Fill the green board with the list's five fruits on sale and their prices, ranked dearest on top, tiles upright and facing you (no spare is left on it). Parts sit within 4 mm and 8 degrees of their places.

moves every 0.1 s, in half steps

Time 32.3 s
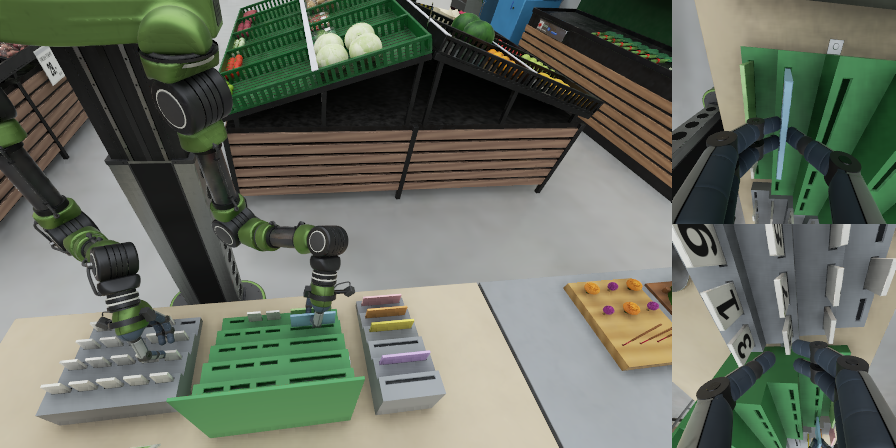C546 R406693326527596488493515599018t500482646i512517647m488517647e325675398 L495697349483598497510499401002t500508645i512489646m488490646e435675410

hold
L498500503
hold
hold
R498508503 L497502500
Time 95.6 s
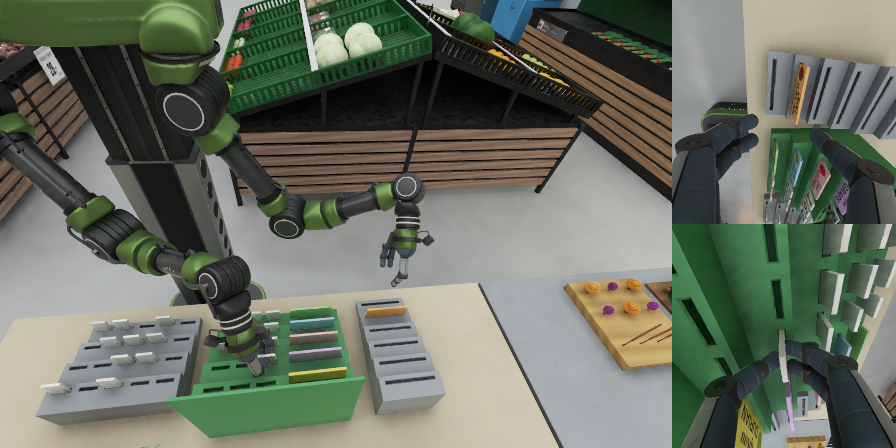C546 R470685317526597502489500599002t500490645i512509646m488509646e378648373 L548680375485597481514483402056t500537645i512464647m488465646e475663410

hold
Rt500504498i500495498m500495498
R499496502t500501499i500498499m500498499
R499492502t500499500i500501500m500501500
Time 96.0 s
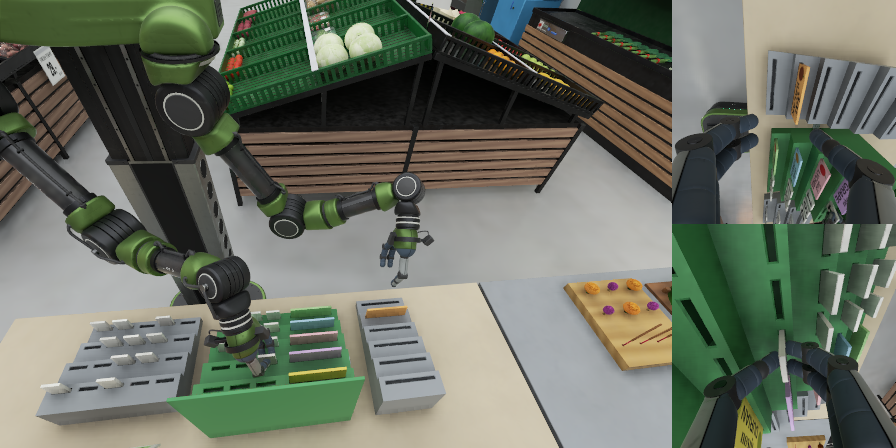C546 R470685317526597503489500599003t500489644i512509646m488509646e378648373 L548680375485597481514483402056t500537645i512464647m488465646e475663410

R497486500t500498500i500502500m500502500
R496478502t500497500i500504500m500504500
R493468502t500496500i500504500m500504500
R482460503t500495500i500506500m500506500
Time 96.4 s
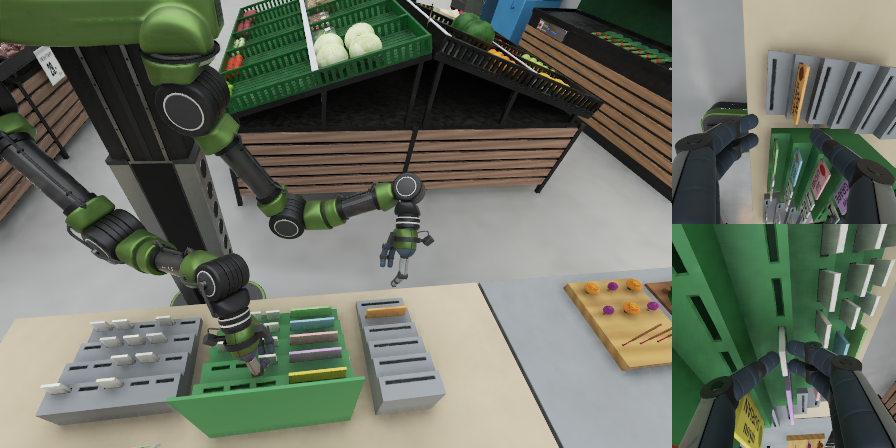C546 R470683317526597503489500599008t500487645i512512647m488512646e378647372 L548680375485597481514483402056t500537645i512464647m488465646e475663410

R462458503t500496501
R427470505
R397488507497500500500
R374504510
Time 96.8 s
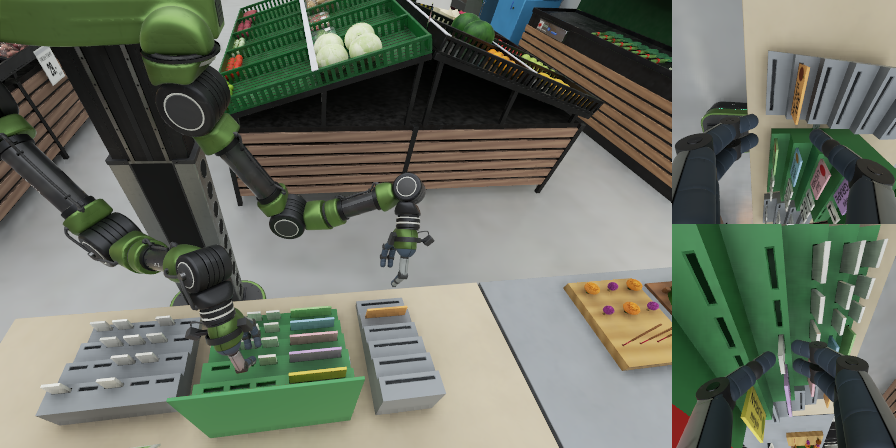C546 R463677317526597502489500599017t500482645i512516647m488516647e372653373 L548680375485597481514483402056t500537645i512464647m488465646e475663410

R365512512494502501500
R362518513493502499500
R364520514492502501500
R364522514492502501500
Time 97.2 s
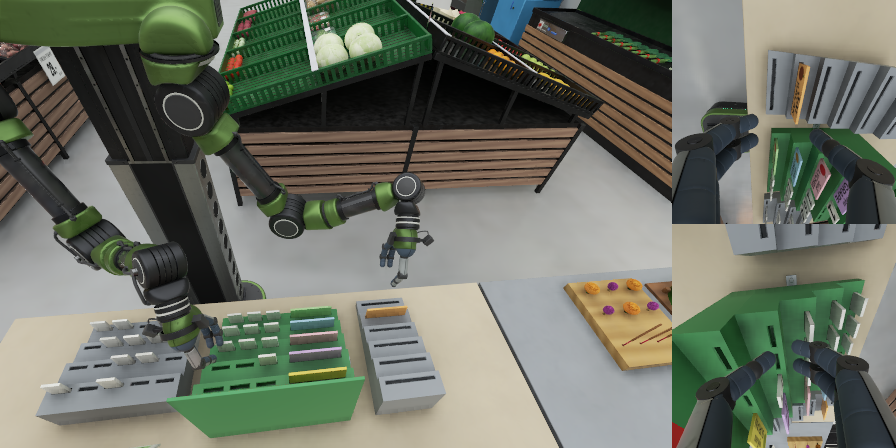C546 R438679319527596498490505599018t500482646i512517647m488517647e356664379 L548680375485597481514483402056t500537645i512464647m488465646e475663410

R365520512492502501500
R363522511490502500500
R364522514490502500500
R364522514491502498500
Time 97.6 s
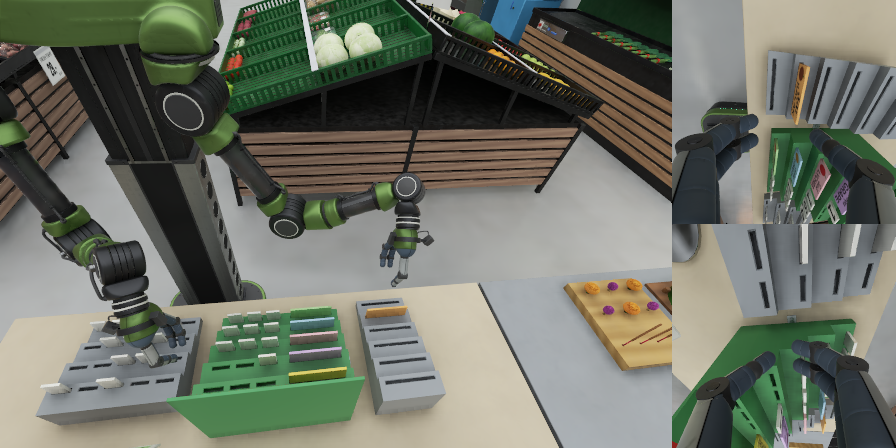C546 R418683320527596493491509599018t500482646i512517647m488517647e338672388 L548680375485597481514483402056t500537645i512464647m488465646e475663410

R364522514493502499500
R365524512494502501500
R368526512494502501500
R380528512
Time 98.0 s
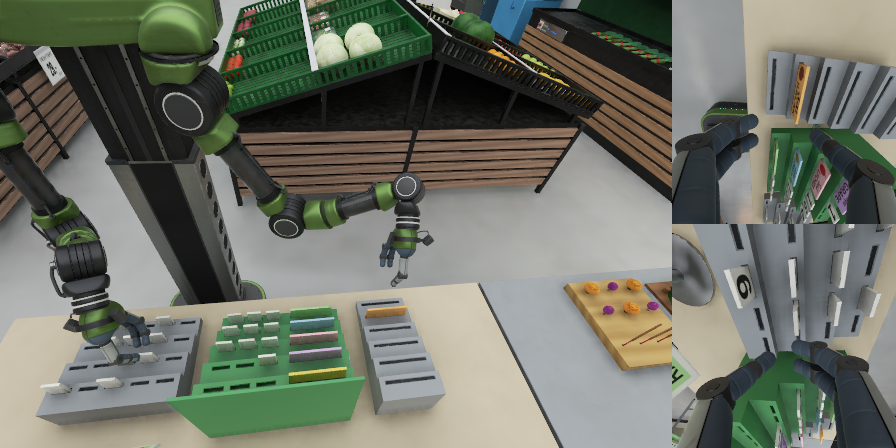C546 R393687322527596489493514599018t500482646i512517647m488517647e322675400 L548680375485597481514483402056t500537645i512464647m488465646e475663410

R397528510
R428528507
R455526505
R479522504
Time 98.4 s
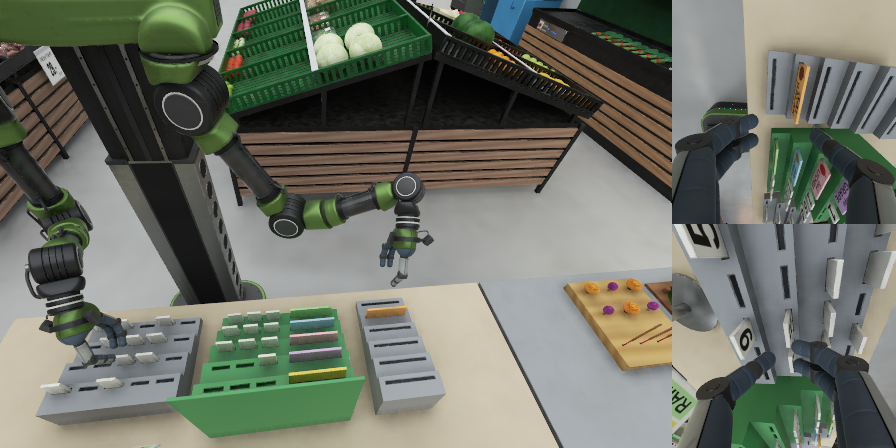C546 R379692323527595488493515599018t500482646i512517647m488517647e314675410 L548680375485597481514483402056t500537645i512464647m488465646e475663410

R490516503
hold
hold
R499500502
R499500502
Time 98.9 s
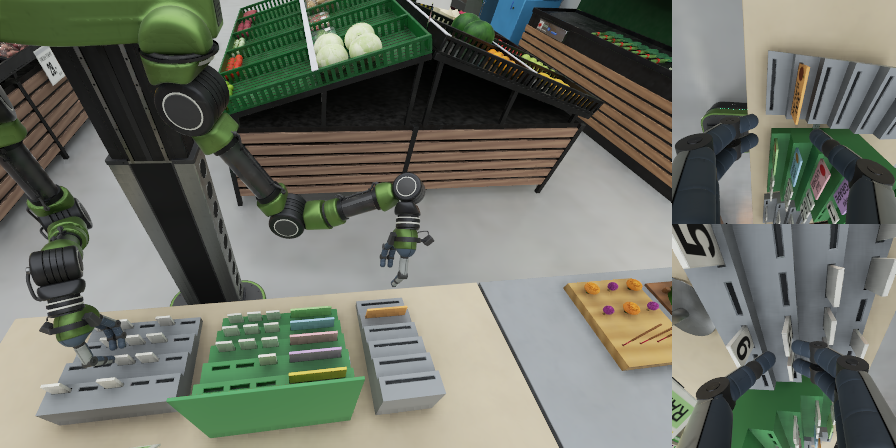C546 R378694323527596488493515599018t500482646i512517647m488517647e313675411 L548680375485597481514483402056t500537645i512464647m488465646e475663410

hold
hold
R499508502
R499520502498502499500
R499536502
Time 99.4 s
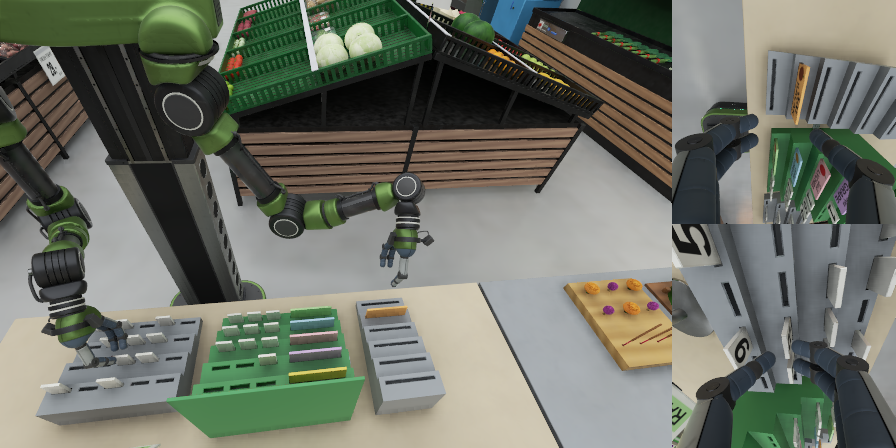C546 R379695323527595488493515599018t500482646i512517647m488517647e312675411 L548680375485597481514483402056t500537645i512464647m488465646e475663410

R499546502t500504500i500496500m500496500
R498544503t500505500i500495500m500495500
R498534503t500505500i500495500m500495500
R499518502t500505500i500495500m500495500
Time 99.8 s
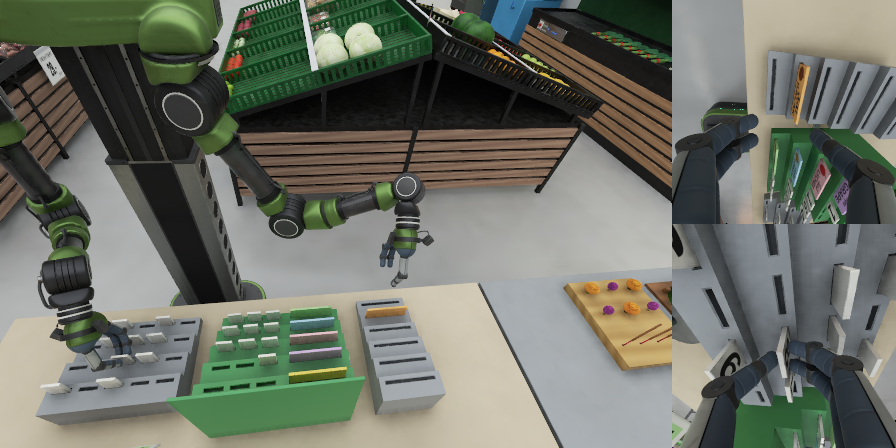C546 R379702323527595487494515599009t500486646i512513647m488513647e311675413 L548680375485597481514483402056t500537645i512464647m488465646e475663410

R499508502t500505500i500495500m500495500
Rt500505500i500495500m500495500
R496498502t500501499i500499499m500499499
R497490500t500504497i500497498m500497498
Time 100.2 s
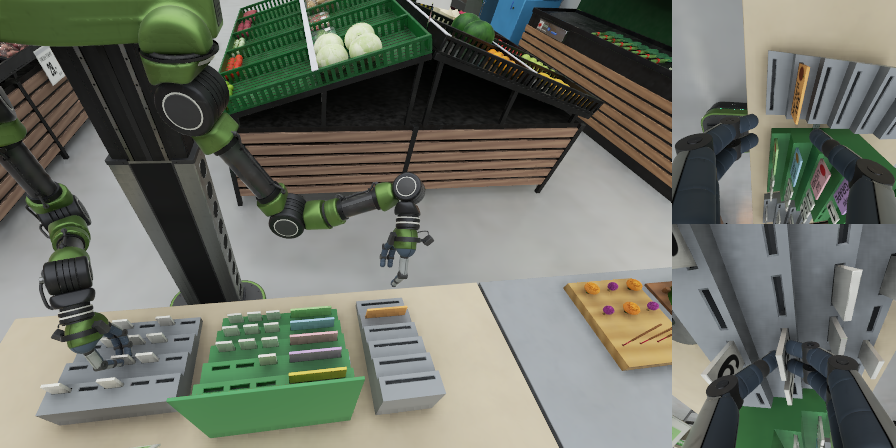C546 R379703323527595487494515599004t500489646i512510647m488510647e311675414 L548680375485597481514483402056t500537645i512464647m488465646e475663410

R497480500t500508496i500495497m500495497
R502456497t500509496i500494497m500494497
R508438493i500494498m500494498
R535424482
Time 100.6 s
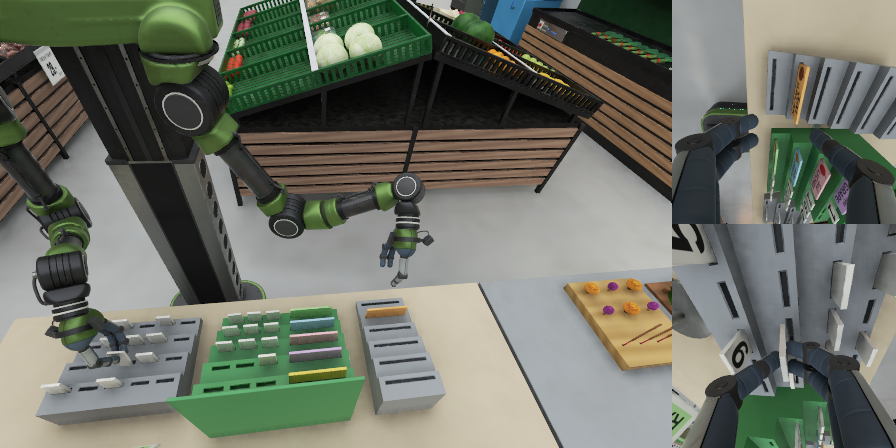C546 R379698323527595487494515599002t500491645i512509646m488510646e312675412 L548680375485597481514483402056t500537645i512464647m488465646e475663410

R565424473502498501500
R599432472504498501500t500506497i500493497m500493497
R620444481507498501500
R631454490509498502500
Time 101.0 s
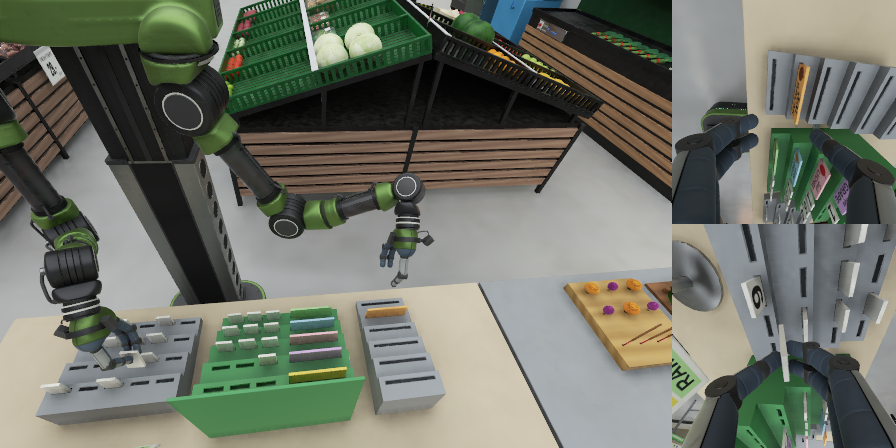C546 R396686318527596490493513599002t500491644i512509646m488510646e324675398 L548680375485597481514483402056t500537645i512464647m488465646e475663410

R635456495510498500500
R635458498510496500500
R635460495508496499500
R635464495510496500500
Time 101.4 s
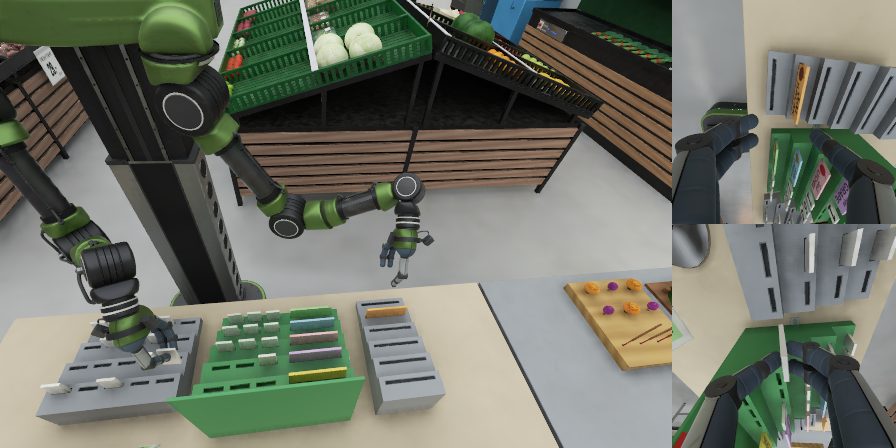C546 R416680317526596495491508599002t500491644i512509646m488509646e341671385 L548680375485597481514483402056t500537645i512464647m488465646e475663410

R637468495510498500500
R639474496508498499500
R636482496506498499500
R626488496504498498500
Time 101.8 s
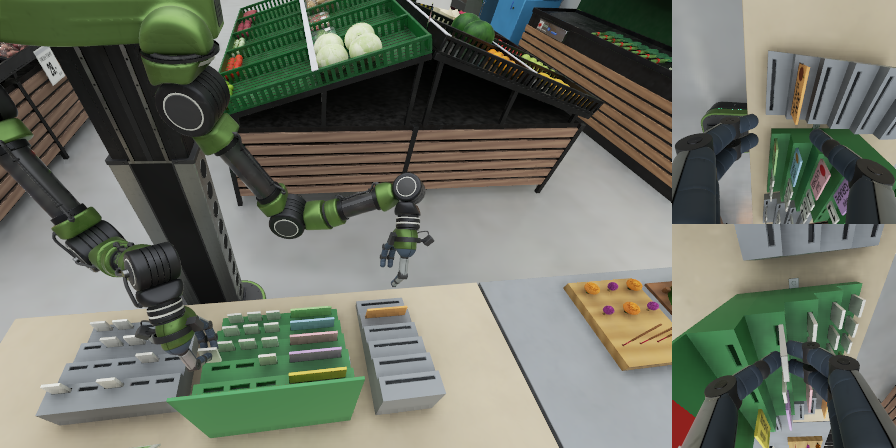C546 R439676316526597500490502599002t500491644i512509646m488509646e359662376 L548680375485597481514483402056t500537645i512464647m488465646e475663410

R612494497
R581504498
R551514500
R522518502
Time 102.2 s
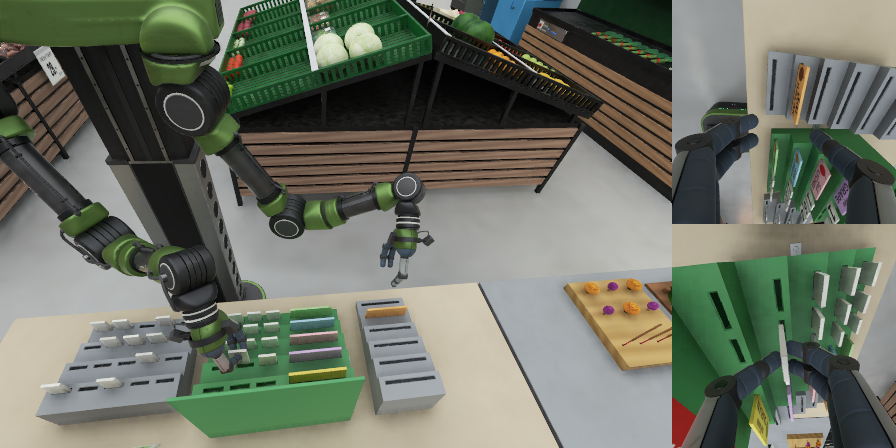C546 R456677316526597502489501599002t500491644i512509646m488509646e370655373 L548680375485597481514483402056t500537645i512464647m488465646e475663410

R506514502
R499508502500500500500
Rt500506498
hold
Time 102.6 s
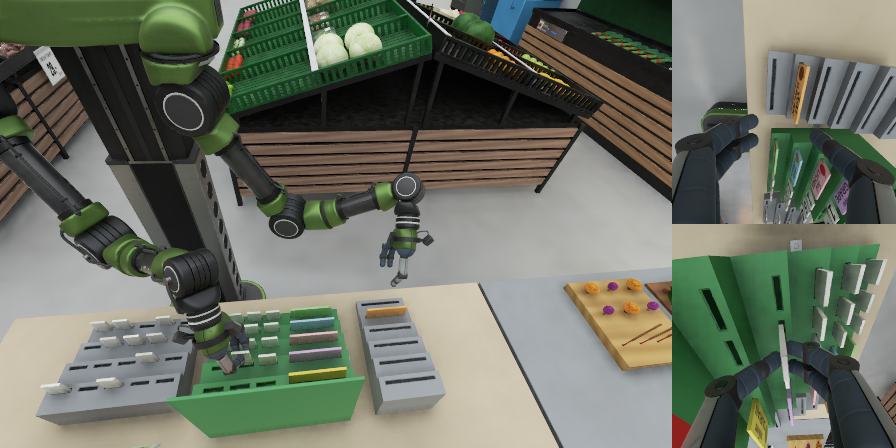C546 R456679316526597502489501599002t500491644i512509646m488509646e370654374 L548680375485597481514483402056t500537645i512464647m488465646e475663410

hold
hold
hold
R497502500503500500500
R496510499506498499500
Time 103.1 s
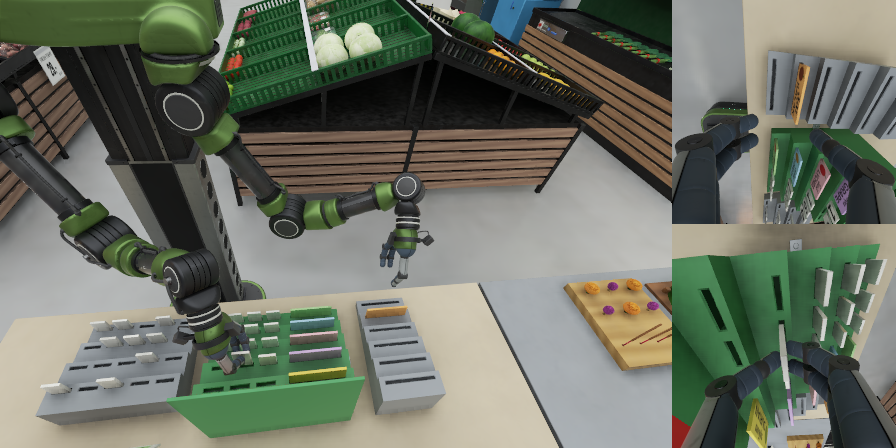C546 R456679316526597503489500599002t500491644i512509646m488509646e370654373 L548680375485597481514483402056t500537645i512464647m488465646e475663410

R497518498507498501500
R497522500
R499524502504500501500
R499524502503500500500
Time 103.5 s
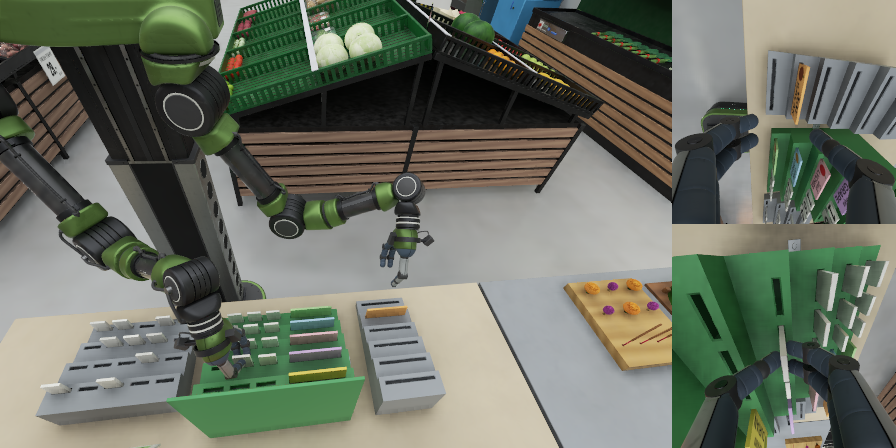C546 R456683316525597506488497599002t500491644i512509646m488509646e370654373 L548680375485597481514483402056t500537645i512464647m488465646e475663410

R497518500
R497510500501500498500
hold
hold
R498498503t500504499i500495498m500495498
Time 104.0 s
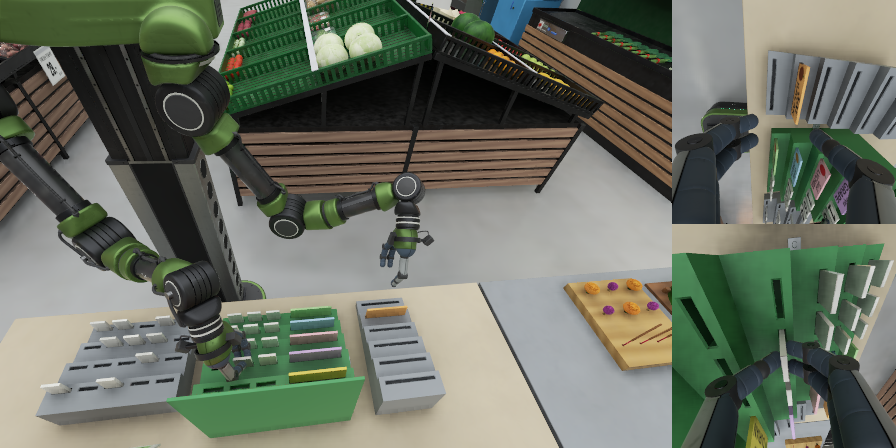C546 R456685315526596507488496599002t500491644i512509646m488509646e369655372 L548680375485597481514483402056t500537645i512464647m488465646e475663410

R498496503t500501499i500498499m500498499
R498492503t500499500i500501500m500501500
R499486502t500498500i500502500m500502500
R499472502t500497500i500504500m500504500
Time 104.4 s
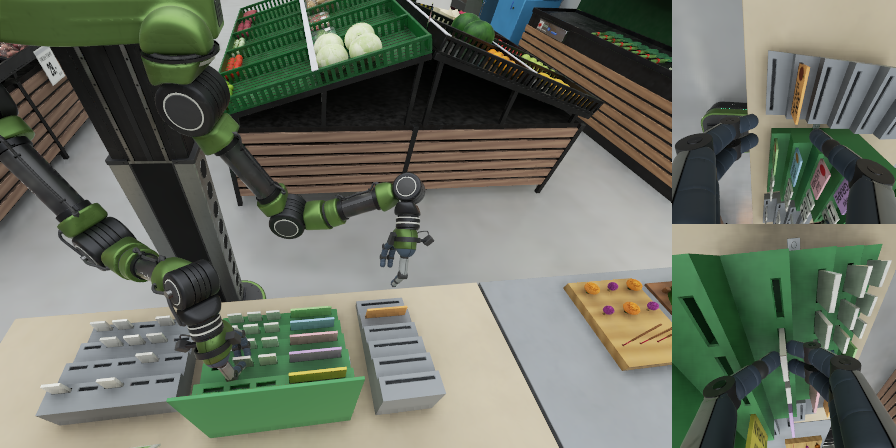C546 R456684315526596507488496599005t500489645i512511646m488511646e369654372 L548680375485597481514483402056t500537645i512464647m488465646e475663410

R494462501t500496500i500504500m500504500
R475456503t500495500i500505500m500505500
R445460505
R408478509497502500500t500497501
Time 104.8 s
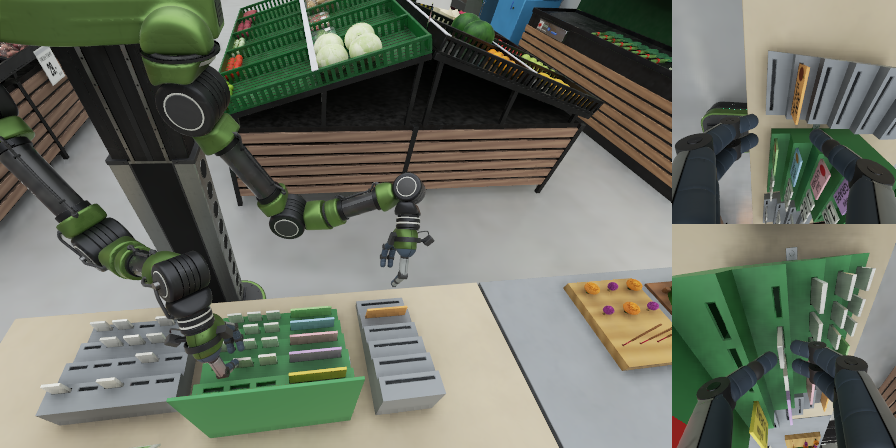C546 R452677316526596507488496599015t500484645i512516646m488516646e368655372 L548680375485597481514483402056t500537645i512464647m488465646e475663410

R381498515493502499500
R362518523487502500500i500501500
R356528526486504499500
R357534529483504499500
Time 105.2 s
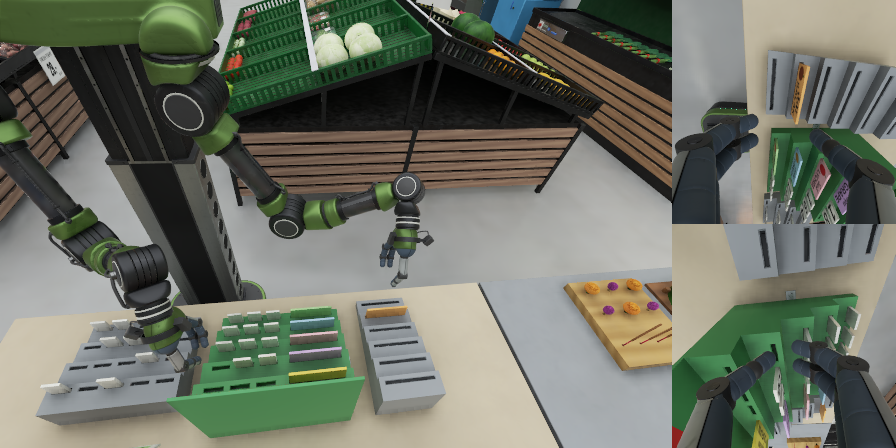C546 R430680318527596500490503599017t500482646i512517646m488516646e353665379 L547680375485597481514483402056t500537645i512464647m488465646e475663410

R359536529483504499500
R358538527483504499500
R361538527486504499500
R369538526490504500500
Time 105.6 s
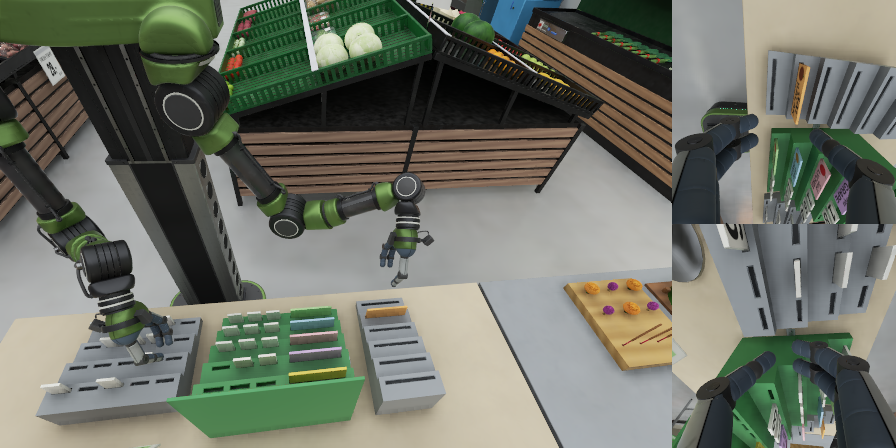C546 R407686322528596490493513599017t500482646i512517646m488516646e332674392 L548680375485597481514483402056t500537645i512464647m488465646e475663410

R384538523493502499500
R415536517
R446534510
R475526506499500502500
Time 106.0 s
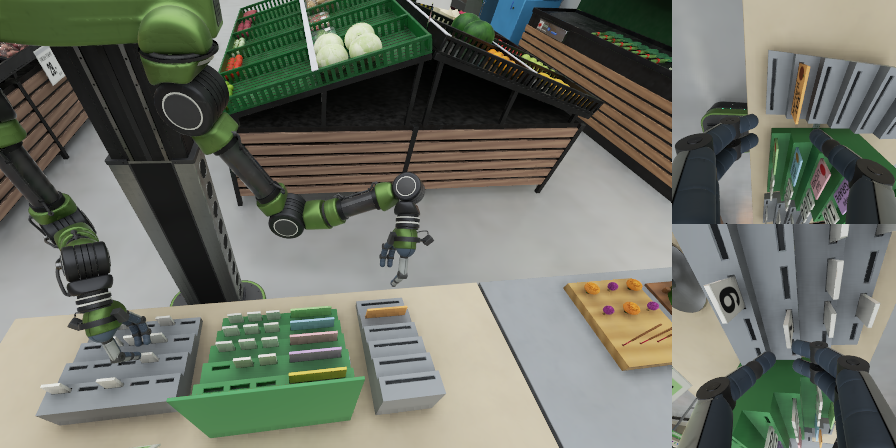C546 R393692325528595487493515599017t500482646i512517646m488516646e319675403 L547680375485597481514483402056t500537645i512464647m488465646e475663410

R490518503
R496510502
hold
hold
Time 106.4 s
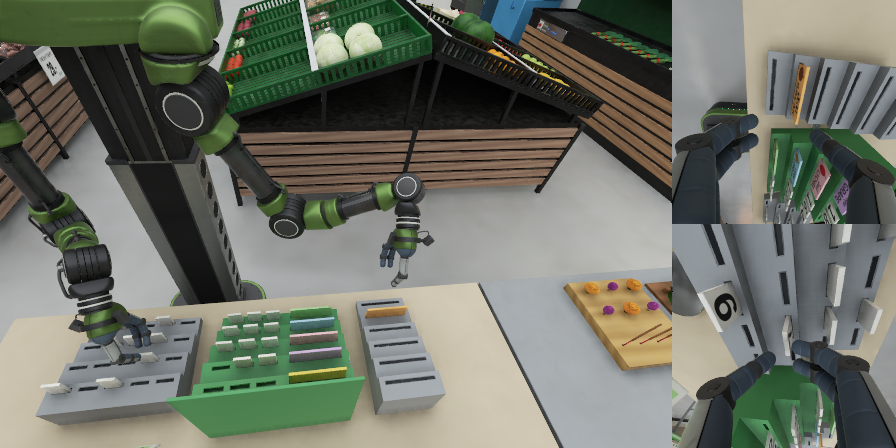C546 R393694325527595487493515599017t500482646i512517646m488516646e318675404 L548680375485597481514483402056t500537645i512464647m488465646e475663410

hold
hold
R499508502
R499520502
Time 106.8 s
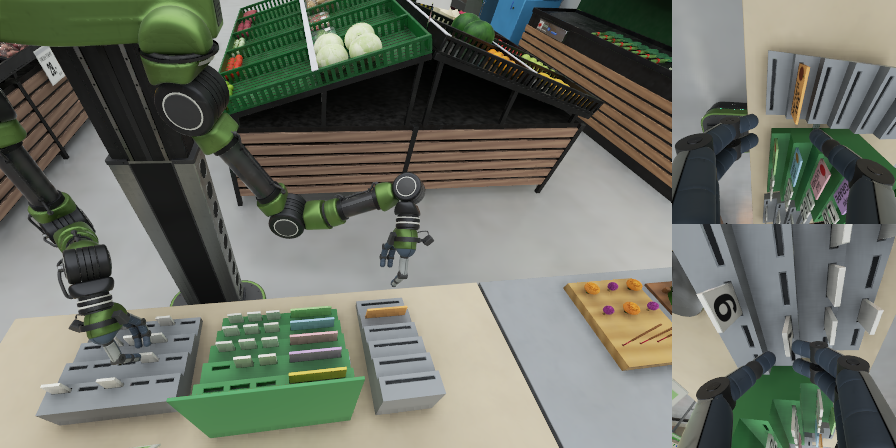C546 R392694325527595487493515599017t500482646i512517646m488516646e317675404 L548680375485597481514483402056t500537645i512464647m488465646e475663410

R498536503
R498546503t500504500i500496500m500497500
R498544503t500505500m500496500
R499534502t500505500i500496500m500496500
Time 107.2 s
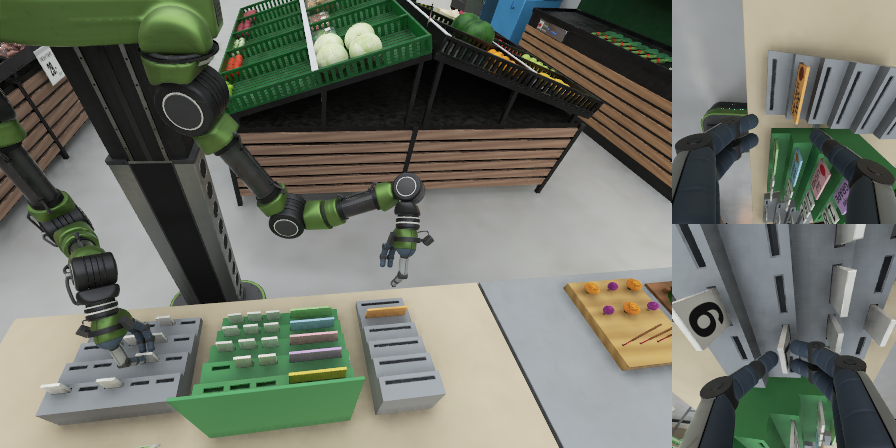C546 R392701325527595487493515599013t500485646i512515646m488515646e316675406 L548680375485597481514483402056t500537645i512464647m488465646e475663410

R499520502t500505500i500495500m500496500
Rt500505500m500496500
Rt500505500i500495500m500496500
R498498503t500501500i500498500m500495500
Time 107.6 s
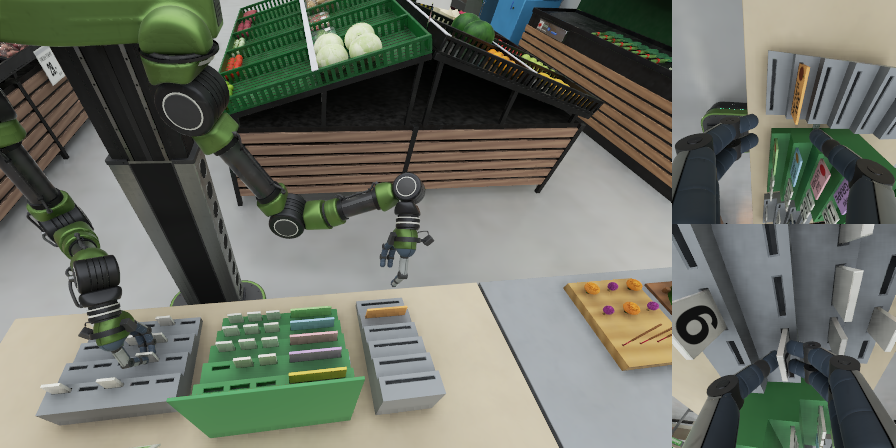C546 R393703325527595487493515599004t500490646i512510647m488511647e315675406 L548680375485597481514483402056t500537645i512464647m488465646e475663410

R496490502t500503498i500498499m500499499
R499480502t500506497i500496498m500497498
R503460500t500510495i500494497m500495497
R511444499t500509496
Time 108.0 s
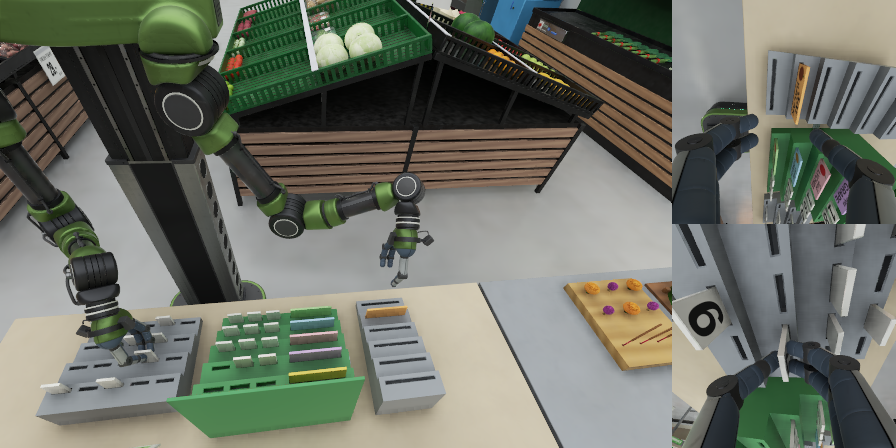C546 R393700325527595487493515599002t500491645i512510646m488510646e316675406 L548680375485597481514483402056t500537645i512464647m488465646e475663410

R539432493m500494498
R570432489503498500500t500507497i500494497
R598430483507498501500
R612434482512496502500
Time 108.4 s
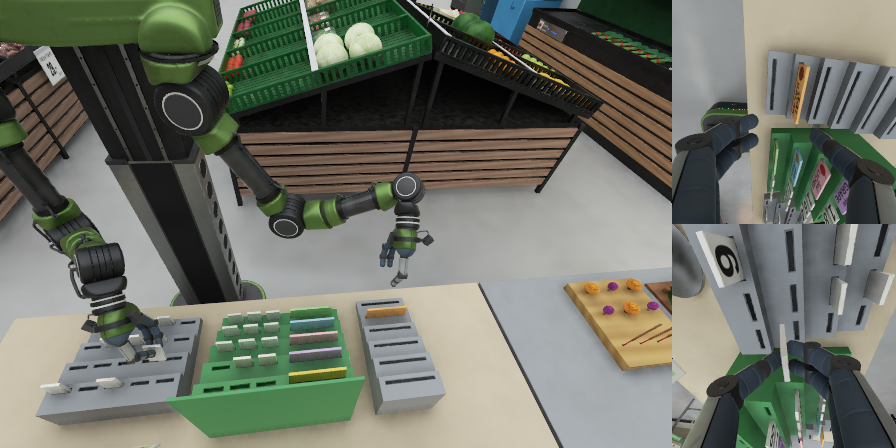C546 R405689323527596489492513599002t500492645i512510646m488511646e326675397 L548680375485597481514483402056t500537645i512464647m488465646e475663410

R619434480514496501500
R621438479514496501500
R623442478513496500500
R621452474513496500500
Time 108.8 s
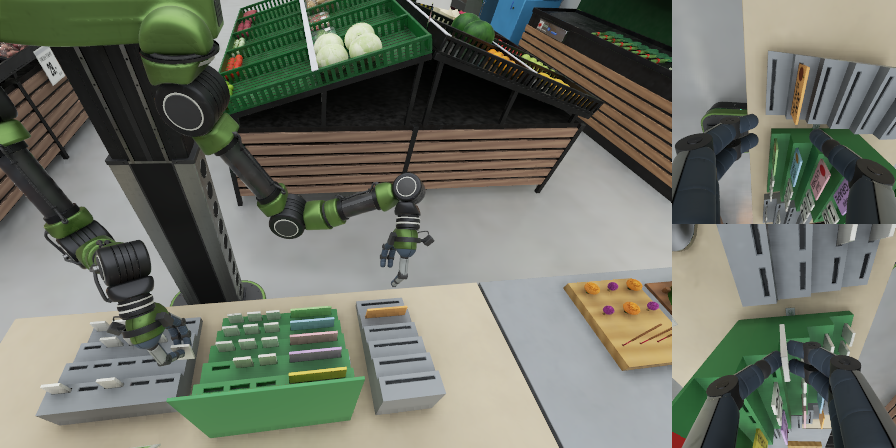C546 R425679319526596498490505599002t500492645i512510646m488511646e345669384 L548680375485597481514483402056t500537645i512464647m488465646e475663410

R612466472
R598480473507498501500
R572496481
R544508489
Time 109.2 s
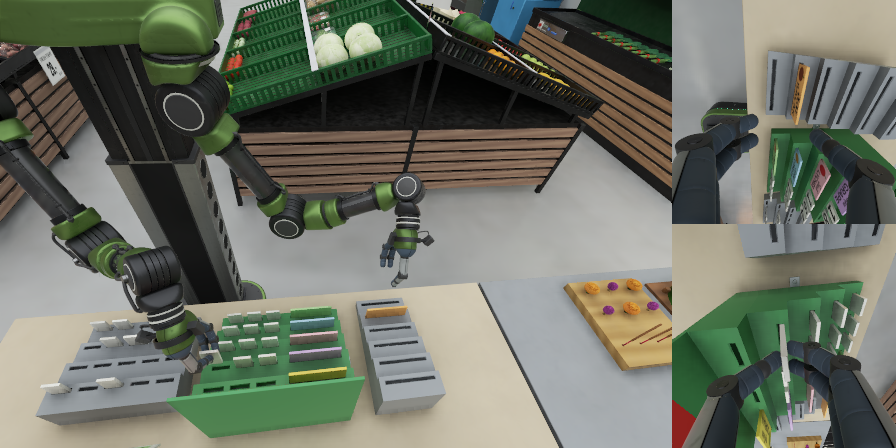C546 R440676315525597502489501599002t500492645i512510646m488511646e360661375 L548680375485597481514483402056t500537645i512464647m488465646e475663410

R521514496
R506512499m500493497
hold
hold
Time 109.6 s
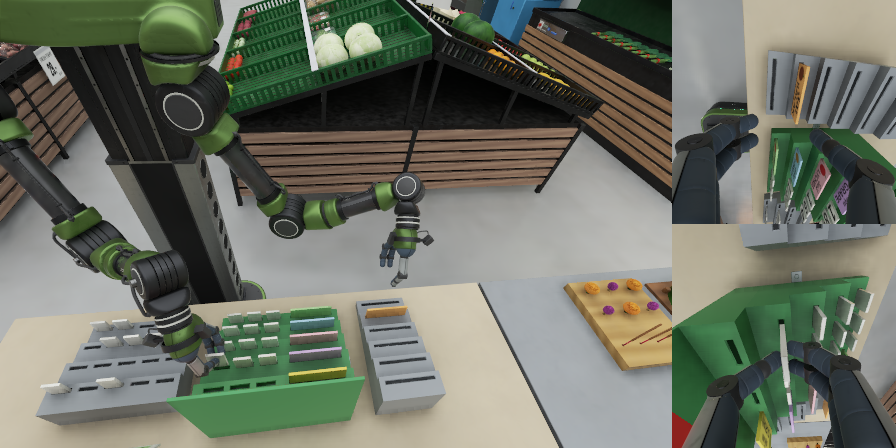C546 R443678314526597502489501599002t500492645i512510646m488510646e361660375 L548680375485597481514483402056t500537645i512464647m488465646e475663410

hold
hold
R496508502500500497500
R494514501501498496500
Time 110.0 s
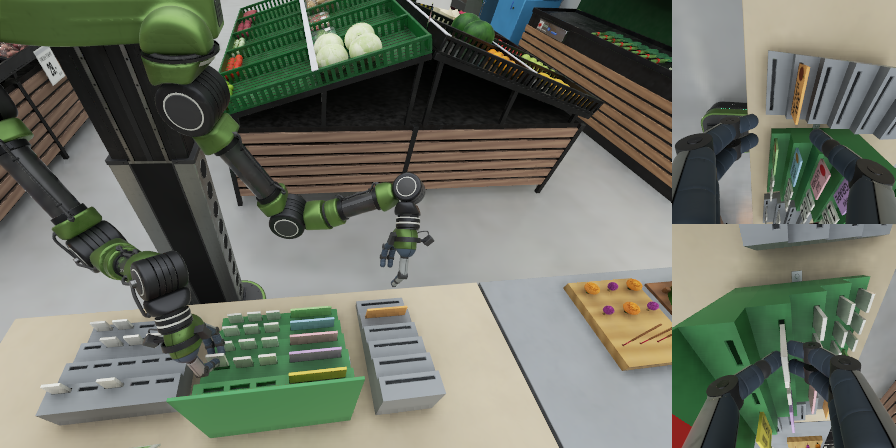C546 R443679314526597502489501599002t500492645i512510646m488510646e361660375 L548680375485597481514483402056t500537645i512464647m488465646e475663410

R494522501
R497524500
R497528500501500498500
R498526499503500500500
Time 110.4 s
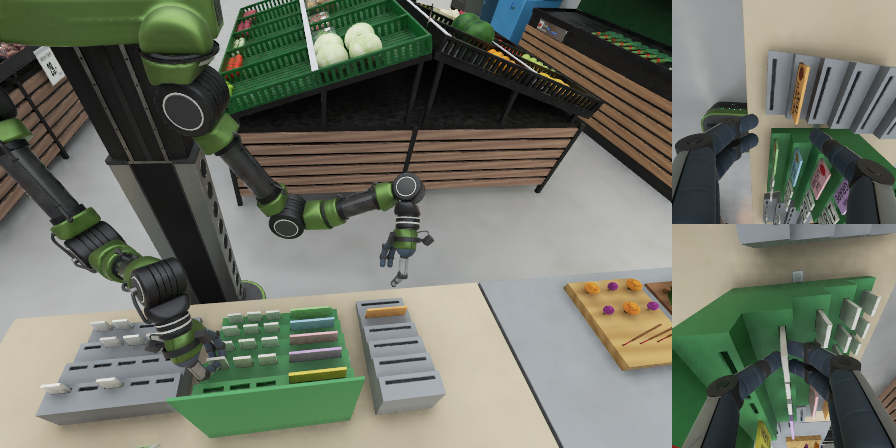C546 R443683314527596503488500599002t500492645i512510646m488510646e359662375 L548680375485597481514483402056t500537645i512464647m488465646e475663410

R497518500
hold
hold
Rt500504499i500495499m500495498
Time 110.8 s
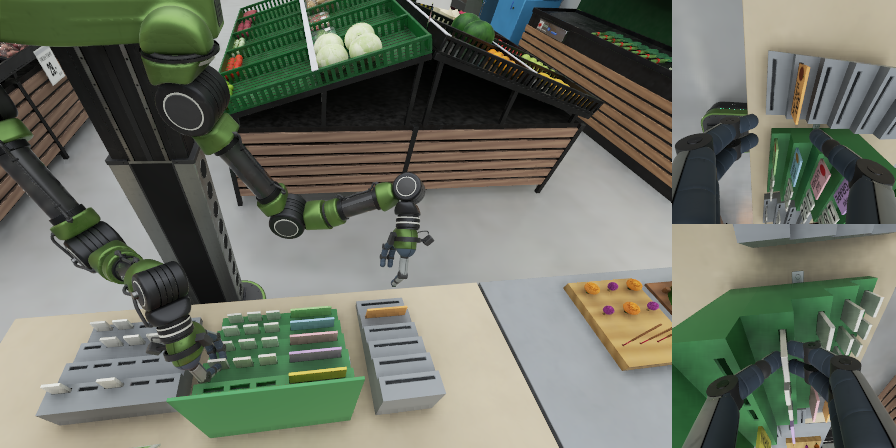C546 R443685314527596504488499599002t500492645i512510646m488510646e359662375 L548680375485597481514483402056t500537645i512464647m488465646e475663410

R499498502t500501499i500498499m500498499
R499496502t500499500i500501500m500501500
R499490502t500498500i500502500m500502500
R498478503t500497500i500504500m500504500
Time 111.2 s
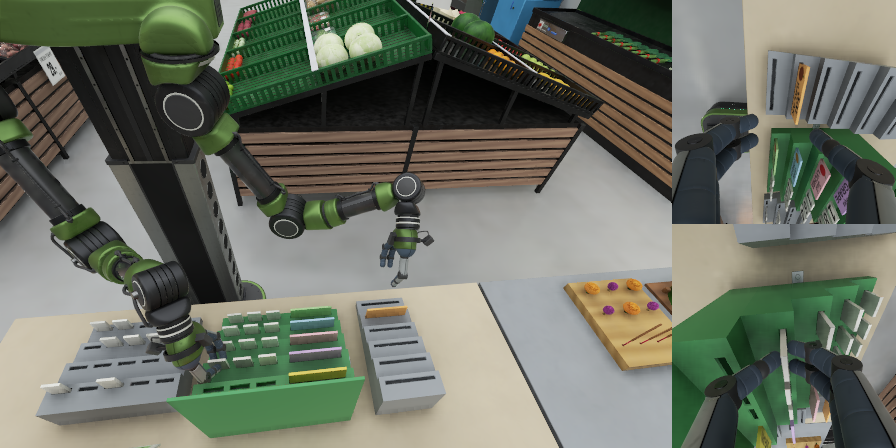C546 R443685314527596504488499599005t500490645i512512646m488512646e359661375 L548680375485597481514483402056t500537645i512464647m488465646e475663410

R495466503t500496500i500504500m500504500
R481454508t500494500i500504500m500504500
R462452516
R431466529t500496500
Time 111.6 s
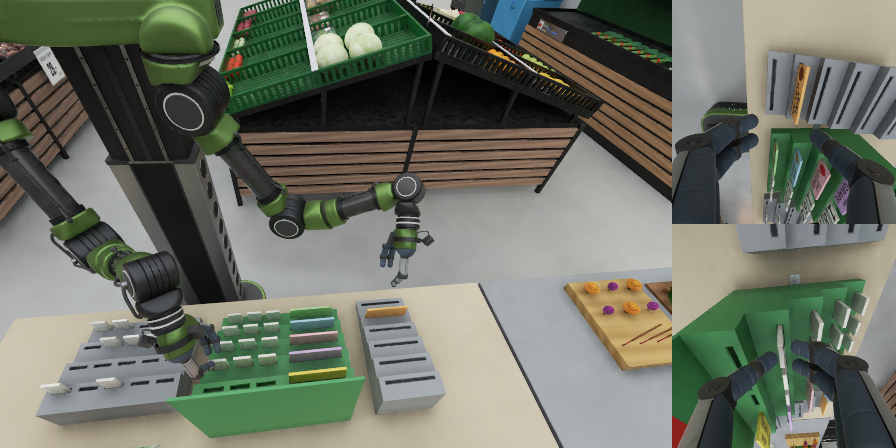C546 R440677315528596504488499599015t500484645i512516646m488516646e359661375 L548680375485597481514483402056t500537645i512464647m488465646e475663410

R404486544497500500500
R384510553497502500500
R377526558494502501500i500501500m500501500
R377536561492502501500
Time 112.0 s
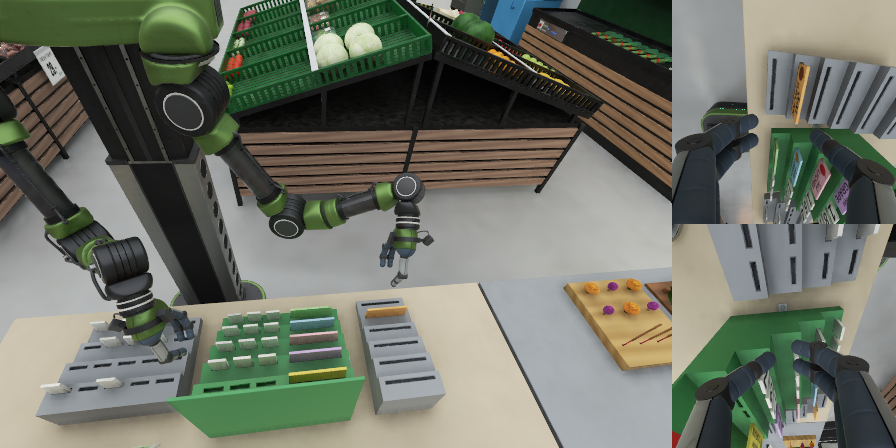C546 R421679323528596502489502599017t500482645i512517646m488517646e346669383 L548680375485597481514483402056t500537645i512464647m488465646e475663410

R380540560492502501500
R380540560490504500500
R379542559490504500500
R379542559490504500500
